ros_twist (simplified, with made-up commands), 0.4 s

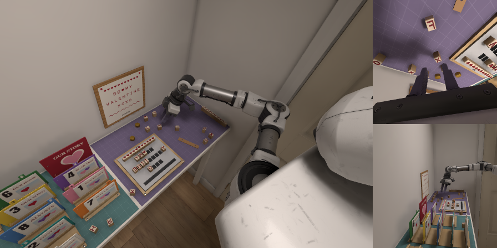R 767 -30 82, 16 33 -93, -89 45 1, 32. Base. Camera 218 287 780, 50 -43 -75, -52 -85 14

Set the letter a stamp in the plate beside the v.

twist: {linear: {x: 0.161, y: -0.206, z: -0.012}, angular: {x: 0.09, y: -0.08, z: -1.05}}
gripper: {position: 0.032}
cmd_vel: {linear: {x: 0.000, y: 0.000}, angular: {z: 0.000}}
